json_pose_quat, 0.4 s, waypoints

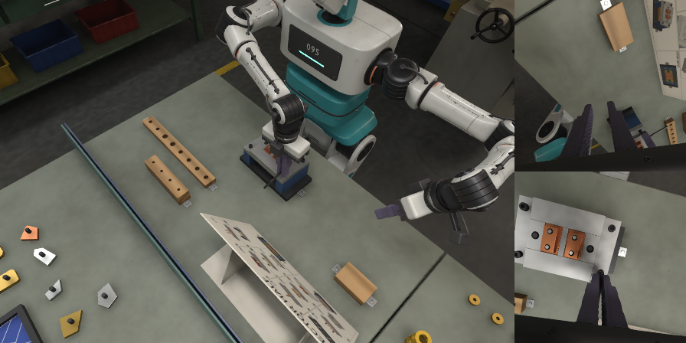R 399 149 126, -2 1 -100, -9 100 1, 6. L 340 448 208, 0 -42 -91, 94 -31 14, 26. Base. Camera 869 543 983, -39 -42 -82, -74 67 1
{"right": {"position": [0.399, 0.149, 0.126], "rotation": [0.011, 0.045, -0.999, -0.003], "gripper": 0.006}, "left": {"position": [0.340, 0.448, 0.208], "rotation": [0.175, 0.800, 0.560, -0.124], "gripper": 0.026}, "base": [0.000, 0.000, 0.000]}

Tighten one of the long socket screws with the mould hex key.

{"right": {"position": [0.398, 0.148, 0.127], "rotation": [0.014, -0.066, -0.998, -0.007], "gripper": 0.000}, "left": {"position": [0.340, 0.449, 0.208]}}
